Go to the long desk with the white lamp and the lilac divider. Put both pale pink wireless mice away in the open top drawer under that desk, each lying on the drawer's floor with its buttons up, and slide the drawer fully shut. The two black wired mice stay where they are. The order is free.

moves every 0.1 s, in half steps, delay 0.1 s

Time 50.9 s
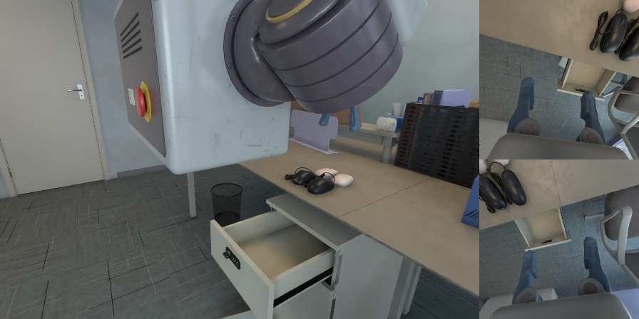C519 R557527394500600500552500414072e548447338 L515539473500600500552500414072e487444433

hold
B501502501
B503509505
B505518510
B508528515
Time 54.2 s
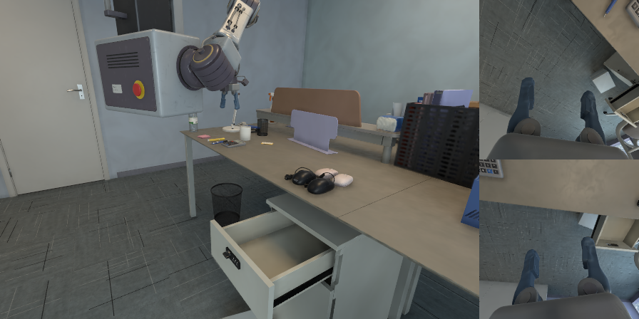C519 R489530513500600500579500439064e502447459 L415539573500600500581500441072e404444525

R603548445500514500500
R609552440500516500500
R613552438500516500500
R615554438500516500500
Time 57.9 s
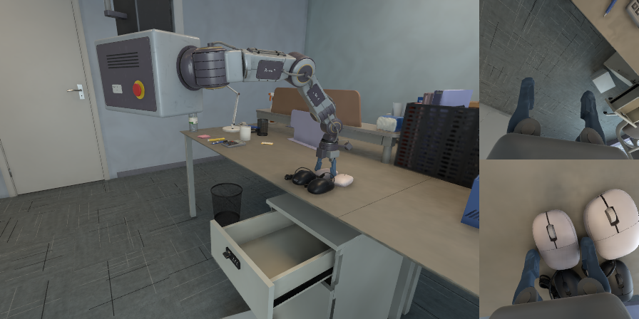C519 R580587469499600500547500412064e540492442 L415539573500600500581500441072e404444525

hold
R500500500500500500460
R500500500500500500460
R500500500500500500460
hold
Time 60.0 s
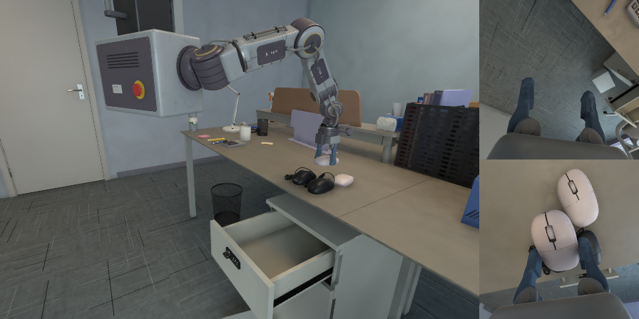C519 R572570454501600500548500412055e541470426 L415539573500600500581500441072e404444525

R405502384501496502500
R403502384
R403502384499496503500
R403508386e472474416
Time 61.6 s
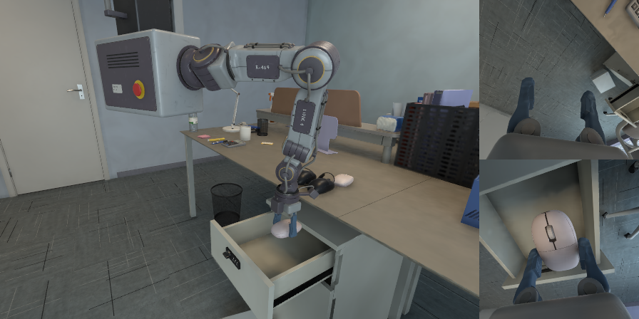C519 R530608403500600501552501415055e537492385 L415539573500600500581500441072e404444525

R495642498
R492634506
R490620508
R494592507
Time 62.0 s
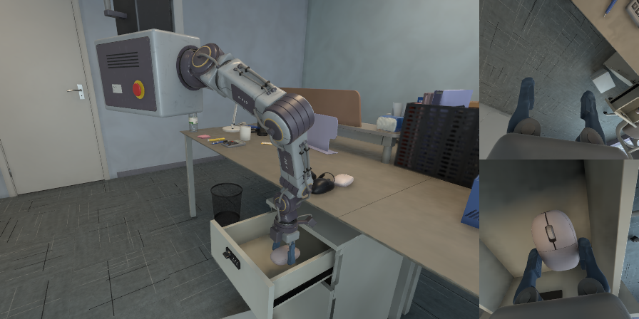C519 R530630402500600500551500414055e522519375 L415539573500600500581500441072e404444525

R498566505
R500546504
R501534502
R501522502
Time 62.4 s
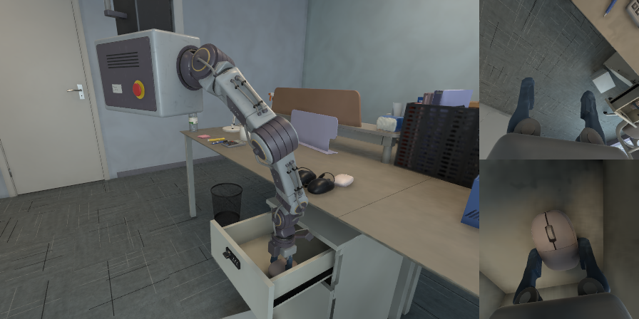C519 R529641402499600500551500414055e516531379 L415539573500600500581500441072e404444525

hold
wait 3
R500504500
R500506500
hold
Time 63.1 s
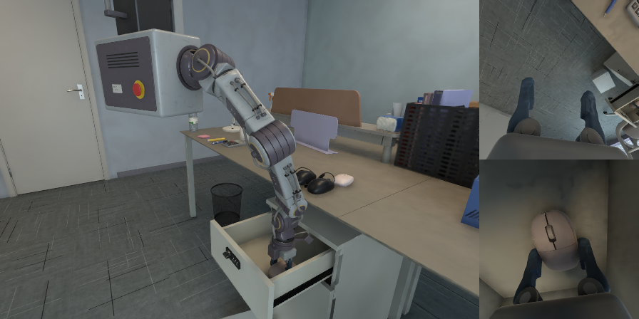C519 R529643402500600501551501414055e515533381 L415539573500600500581500441072e404444525

hold
hold
R500508500500500500517
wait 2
R501500502
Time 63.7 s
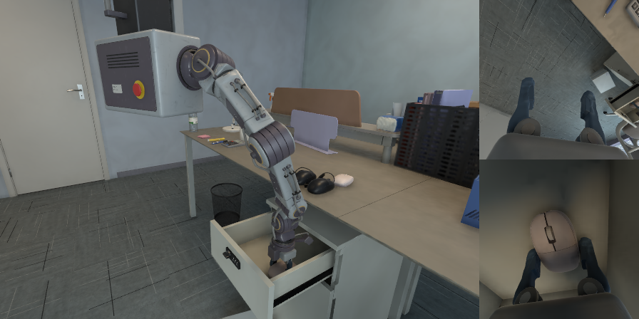C519 R529644402500600501551501414064e515534381 L415539573500600500581500441072e404444525

hold
hold
R500498500
R500484500
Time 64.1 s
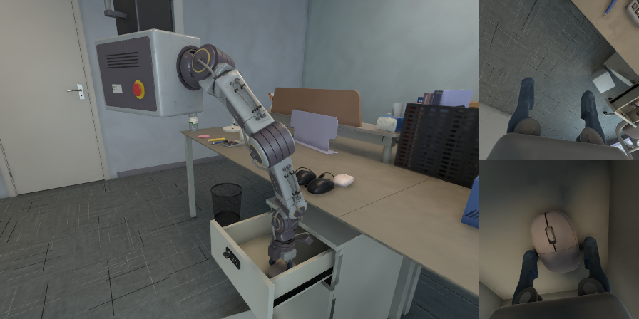C519 R530644403500600501551501414072e515534381 L415539573500600500581500441072e404444525

R500466500
R500436500
R500408500
R502382499
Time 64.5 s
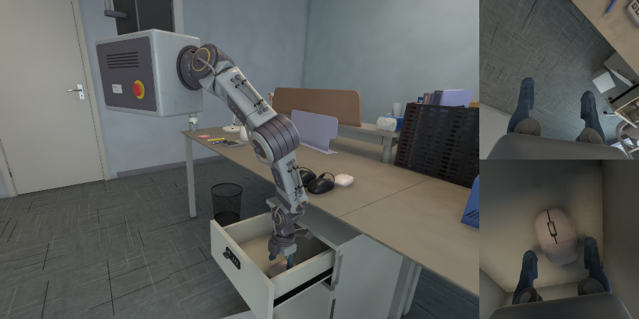C519 R529638403500600501551501414072e516530379 L415539573500600500581500441072e404444525

R500364500500500500500
R500354500
R496352506
R494352511499498503500
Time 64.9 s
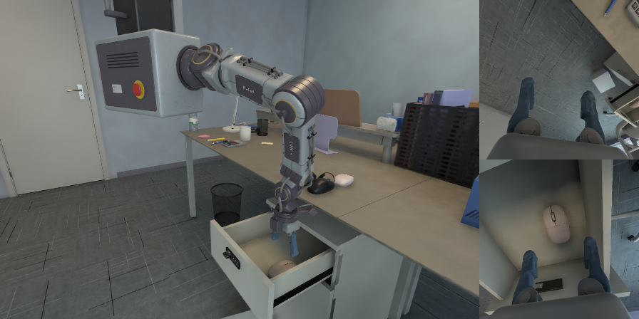C519 R531616402501600500551500414072e526510375 L415539573500600500581500441072e404444525

R498354516500498504500e575320644
R508354520500498504500e536332634
R528358525499496503500e502342610
R549368536498494501500
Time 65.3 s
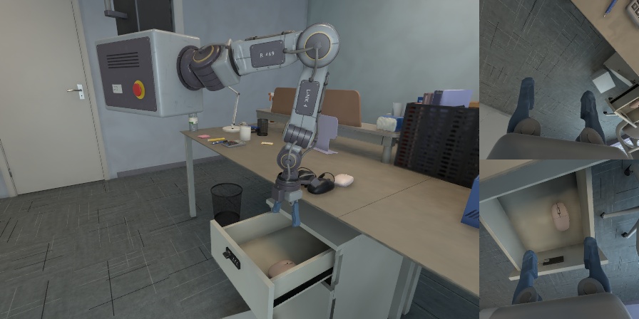C519 R531594405500600500552500415072e540482394 L415539573500600500581500441072e404444525

R569382552500492500500
R586406568500490500500
R599426578500490500500
R609450587500488500500
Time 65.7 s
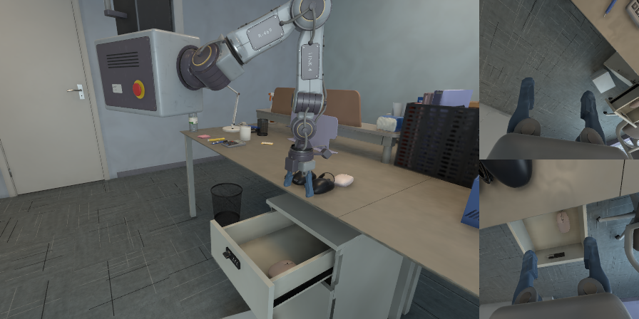C519 R542576412500600500556500417072e537461408 L415539573500600500581500441072e404444525

R614468594500486500500
R616482597500486500500
R616492597500486500500
R616496597500486500500
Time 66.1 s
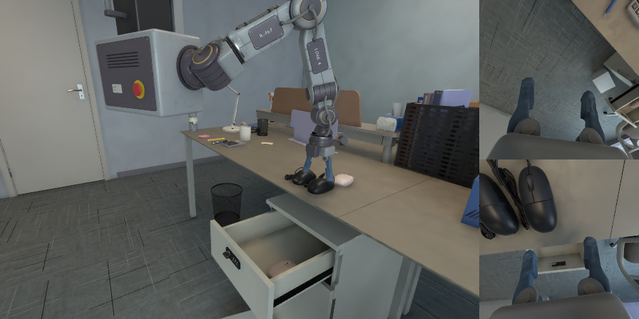C519 R562571428500600500563500422072e537460419 L415539573500600500581500441072e404444525

R616498597502486499500
R610500593502486499500
R600500584502486499500
R579500565
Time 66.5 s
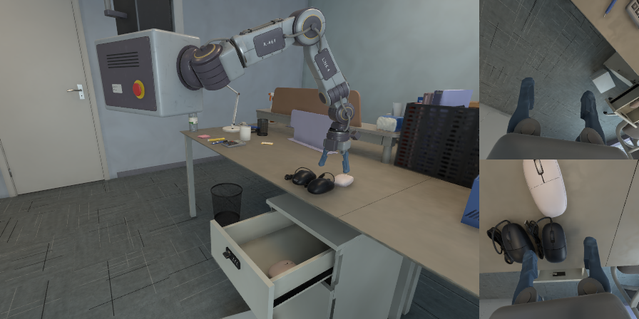C519 R580571443499600500568500427072e540469429 L415539573500600500581500441072e404444525

R556500546502492499500
R536500529
R522500517
hold
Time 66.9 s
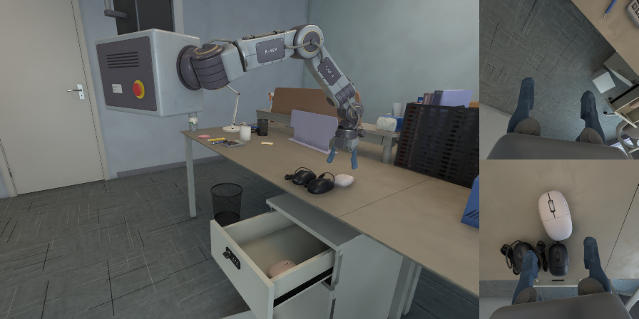C519 R587571449499600500571501429072e541475433 L415539573500600500581500441072e404444525

hold
hold
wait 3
R506512504
R513526510
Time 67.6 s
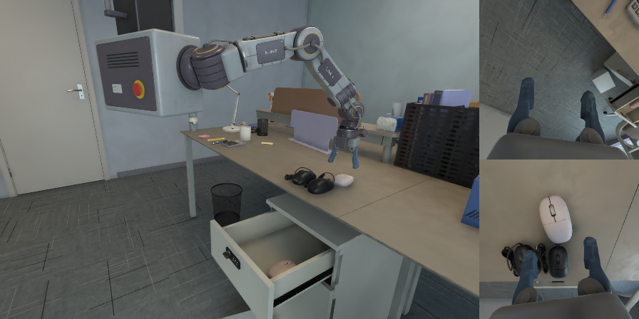C519 R588571449500600500571501429072e541476433 L415539573500600500581500441072e404444525

R519548516
R521564519500502500500
R517566515
R510560509
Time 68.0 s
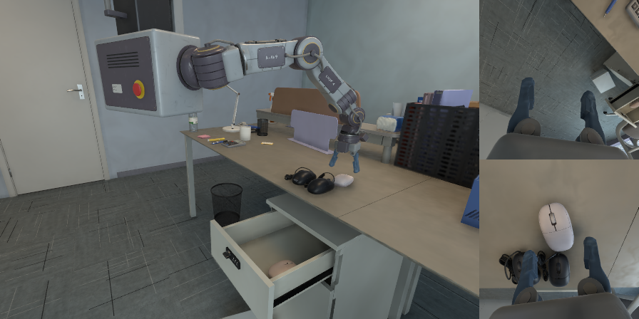C519 R591578452499600500570501429072e542487436 L415539573500600500581500441072e404444525

R504550505
R503542501
R500528500
R500516500
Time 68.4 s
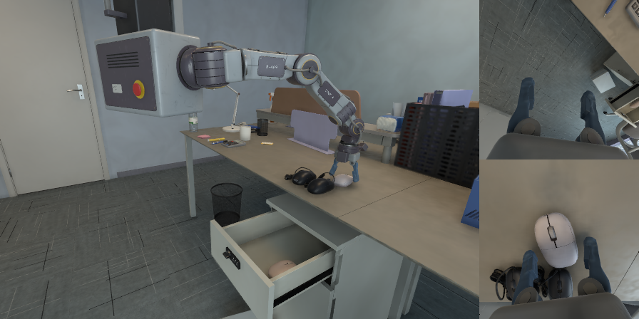C519 R591586452499600500570501429072e542494436 L415539573500600500581500441072e404444525

hold
hold
hold
R500500500500500500460
